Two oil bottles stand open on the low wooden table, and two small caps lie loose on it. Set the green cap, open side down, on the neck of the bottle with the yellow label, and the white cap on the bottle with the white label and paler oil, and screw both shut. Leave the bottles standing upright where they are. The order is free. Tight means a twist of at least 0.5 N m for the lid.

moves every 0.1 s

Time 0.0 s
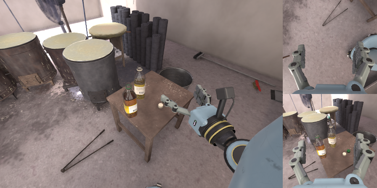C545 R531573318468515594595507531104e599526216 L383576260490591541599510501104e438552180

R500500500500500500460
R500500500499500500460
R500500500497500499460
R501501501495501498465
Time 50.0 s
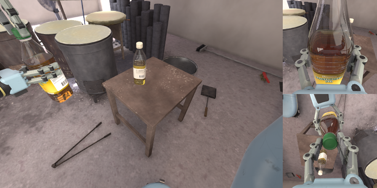C545 R413532340501600500423501563036e478496300 L417564346543514589590498457073e434530232

R500497500501532500500
hold
R500497499500506501500
hold
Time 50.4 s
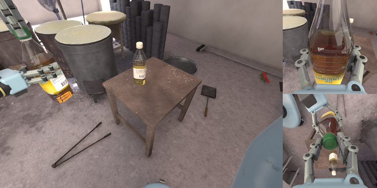C545 R413532340501600500436501577035e478496300 L417563346543514589590498456073e434530232

hold
L500499501500498501527
hold
hold
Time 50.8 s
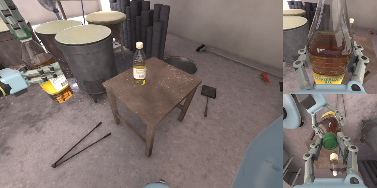C545 R413533341500600500438500578035e478496300 L417563346543514589590499457089e434530232

hold
hold
hold
hold
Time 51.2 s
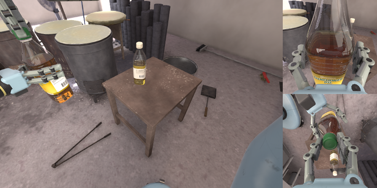C545 R413533340500600500438500578035e478497300 L417563346542514590591499458104e435530231

R503497504 L499499496
R507499510500501500500 L497498491
R514505519500504500500 L493497481
R521513524501508500500 L489494472
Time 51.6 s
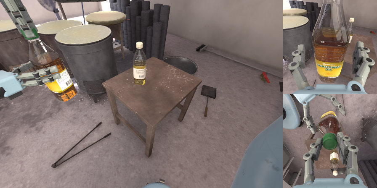C545 R417535346500600499441501581035e480497303 L415563341542514590591499458104e436533228

R530522527501511500500 L486494464
R536528527501514500500 L484493463
R541532527500514499500 L487494468
R543533526500514499500 L492495478
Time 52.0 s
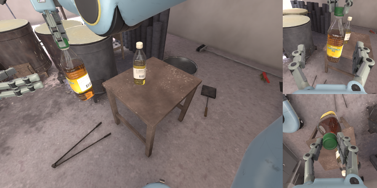C545 R431548357500600500457500590035e489509307 L409561328541514590591499458104e436541217

R544532526500514499500 L496497488
R545531525501514500500
R547529524501513500500
R550527523500513499500
